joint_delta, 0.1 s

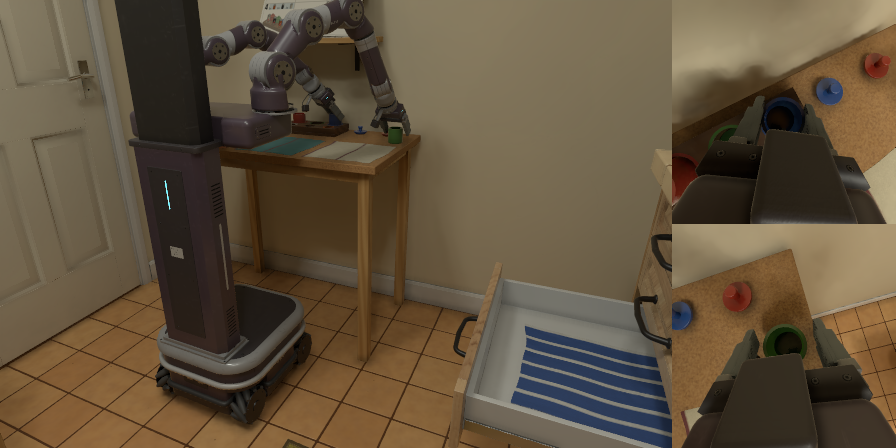R joints 25 45 18 90 -48 -17 32, 587 -381 825, 64 -6 -77, -10 -100 -1, 79. L joints -21 73 -12 70 -136 -14 125, 682 -85 847, 53 -38 -76, -59 -80 -1, 54. Torso joints 647. Base. Camera -1068 -939 1167, 83 41 -38, 44 -90 -2

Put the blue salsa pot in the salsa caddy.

L500505502498513503486495 B500500500
